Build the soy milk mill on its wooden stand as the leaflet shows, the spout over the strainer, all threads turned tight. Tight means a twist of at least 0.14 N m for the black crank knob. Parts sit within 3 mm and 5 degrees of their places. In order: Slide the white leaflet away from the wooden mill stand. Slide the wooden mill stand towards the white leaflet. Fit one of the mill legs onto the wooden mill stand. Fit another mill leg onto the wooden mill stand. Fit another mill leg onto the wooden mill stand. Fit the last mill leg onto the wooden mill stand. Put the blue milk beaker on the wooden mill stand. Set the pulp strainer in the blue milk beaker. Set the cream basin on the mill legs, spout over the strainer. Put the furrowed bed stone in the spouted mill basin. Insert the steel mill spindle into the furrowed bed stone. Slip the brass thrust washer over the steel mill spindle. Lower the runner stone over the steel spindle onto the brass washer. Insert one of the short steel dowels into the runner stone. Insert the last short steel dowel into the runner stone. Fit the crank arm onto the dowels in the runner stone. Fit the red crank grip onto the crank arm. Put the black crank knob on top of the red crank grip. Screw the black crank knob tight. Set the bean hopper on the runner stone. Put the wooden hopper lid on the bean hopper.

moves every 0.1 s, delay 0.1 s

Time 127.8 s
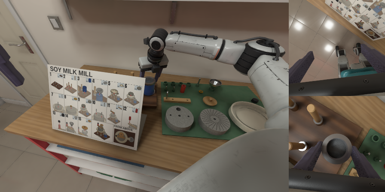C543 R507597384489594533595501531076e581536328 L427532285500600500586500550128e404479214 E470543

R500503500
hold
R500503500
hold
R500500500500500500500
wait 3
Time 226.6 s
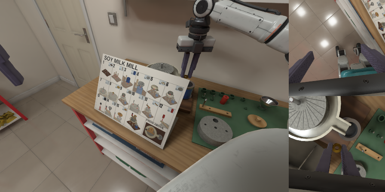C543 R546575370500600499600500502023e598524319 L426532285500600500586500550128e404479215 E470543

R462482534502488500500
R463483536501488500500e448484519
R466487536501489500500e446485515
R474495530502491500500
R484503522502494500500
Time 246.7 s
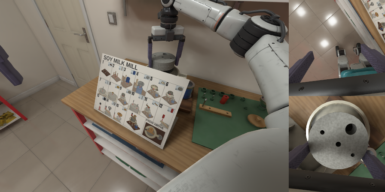C543 R525572385500600500599500514128e573523329 L426532285500600500586500550128e404479214 E470543

R500500499
R500500500
R499500500
R500500499
R500500499
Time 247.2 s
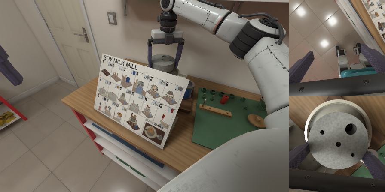C543 R525575385500600500599500514128e573524329 L426532285500600500586500550128e404479214 E470543

R500500499e500498501
R499500499e501499500
R500502499e501501501
Re501501501
hold
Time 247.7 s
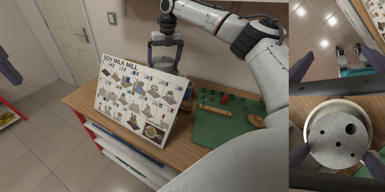C543 R525577385500600501599500514128e574525330 L426532285500600500586500550128e404479215 E470543

hold
hold
R500505500499500500510
R500503500
hold
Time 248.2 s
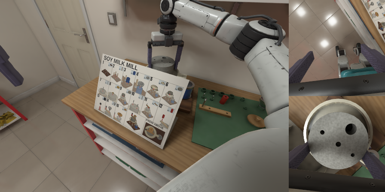C543 R525577385500600500599500514128e574525330 L426532285500600500586500550128e404479215 E470543

hold
hold
hold
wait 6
R501491495
R503481489
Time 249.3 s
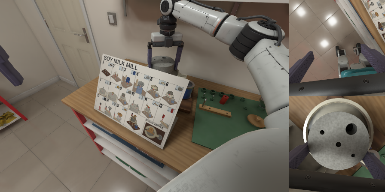C543 R525578385500600500599500514128e574525329 L426532285500600500586500550128e404479215 E470543

R506469491501501500500
R511464495501503500488e505483495
R525471496503507500500
R540482494505510500460
R548494493506511501500
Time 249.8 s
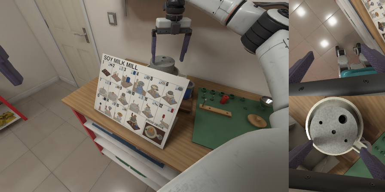C543 R531563381500600503600499509128e580519327 L426532285500600500586500550128e404479215 E470543

R551502492506512500460
R551507492506513499467
R550509492506512499460
R550511493506512499500
R550514493505512499483
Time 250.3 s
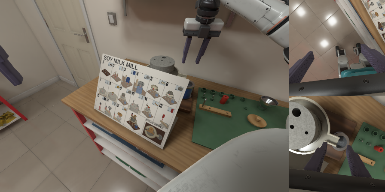C543 R561564377503599517599500484035e607527312 L426532285500600500586500550128e404479215 E470543

R549518492505512498500
R548521492505511498500
R545524493505511498500
R542529494505510498500
R537535494504509498500
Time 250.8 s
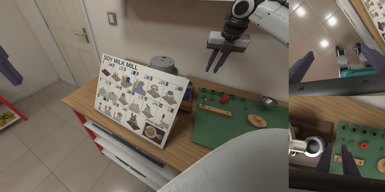C543 R584574373509596525593500464024e620535299 L426532285500600500586500550128e404479215 E470543

R532540495504508498500
R524544496503506498500e510511479 Le500500500
R517544497502505498500
R509537499502503499500
R504529499501502500500
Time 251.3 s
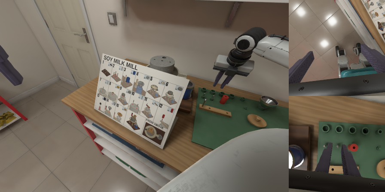C543 R601598371517594529587500451024e627540286 L426532285500600500586500550128e404479215 E470543

R501515500
hold
hold
hold
hold
R499511500
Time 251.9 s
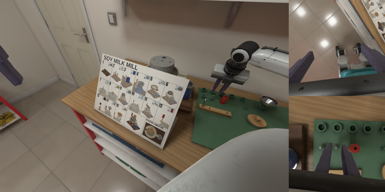C543 R601604371517594530587500450024e627540286 L426532285500600500586500550128e404479215 E470543

R498522501
R499524501
R500520501
R500512499
hold
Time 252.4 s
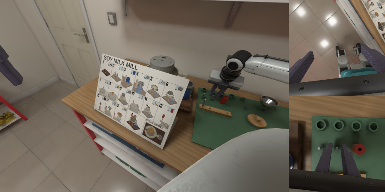C543 R601614371517594530587500450024e627540287 L426532285500600500586500550128e404479215 E470543

hold
R500500500500500500476
hold
hold
hold
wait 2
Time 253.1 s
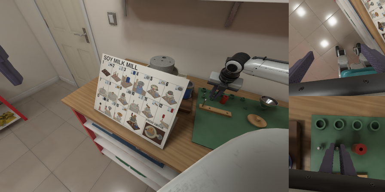C543 R601614371517594530587500450007e627540287 L426532285500600500586500550128e404479215 E470543

hold
hold
R499487500
R496473501500499500500
R485465505500496500500
R474464508500493500500
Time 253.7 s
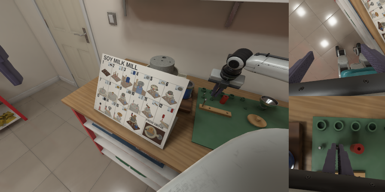C543 R599607372516594530588500452007e626539287 L426532285500600500586500550128e404479215 E470543

R466465510500491499500
R462466511500490500500
R460466511500490500500
R460466511500490500500
R461467512500490500500
